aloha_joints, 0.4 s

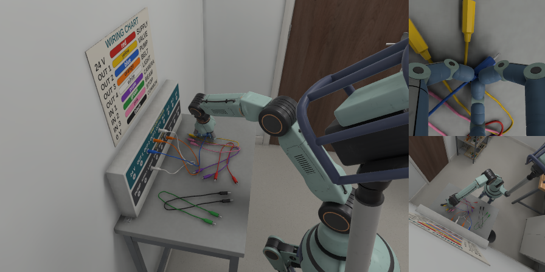R joints 13 27 73 -21 61 140, 572 -222 7, 5 -38 -92, -81 -55 18, 6, tips 0 -13 131, 10 6 127, -7 6 130. Torso joints 89. Base. Camera 131 664 829, 35 -68 -64, -89 -45 -2
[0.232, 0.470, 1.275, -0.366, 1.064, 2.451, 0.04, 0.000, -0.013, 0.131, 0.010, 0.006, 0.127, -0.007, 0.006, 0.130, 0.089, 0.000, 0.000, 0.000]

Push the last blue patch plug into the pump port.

[0.238, 0.444, 1.211, -0.347, 1.145, 2.410, 0.00, 0.000, -0.009, 0.129, 0.010, 0.005, 0.129, -0.004, 0.002, 0.128, 0.089, 0.000, 0.000, 0.000]
